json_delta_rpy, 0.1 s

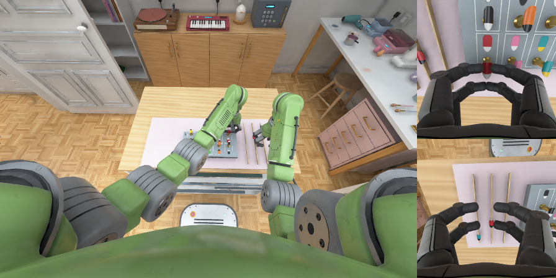R 435 -266 111, -8 0 -100, 0 100 0, 23, tips 19 -20 131, 18 19 130, -18 20 131, -18 -19 130. L 542 -102 60, -1 0 -100, 1 100 0, 9, tips 18 13 130, 18 -12 130, -18 -6 130, -18 6 130. Base. Camera 97 0 755, 49 1 -87, 2 -100 0

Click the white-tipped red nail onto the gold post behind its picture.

{"right": {"position": {"x": -0.3, "y": 0.1, "z": 0.2}}, "left": {"position": {"x": -0.9, "y": 0.7, "z": -2.7}, "rotation": {"roll": -0.4, "pitch": 0.5, "yaw": 0.0}, "grip": 0.00}}
